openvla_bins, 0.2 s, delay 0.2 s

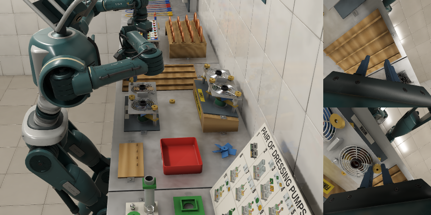R -131 -129 1861, 1 87 49, -93 -17 32, 23. L -99 -301 2021, -1 86 51, -75 -34 57, 42. Base. Camera 942, 0 -86 -51

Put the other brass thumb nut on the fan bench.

128 128 128 129 126 127 0 128 128 128 128 128 128 96 128 128 128
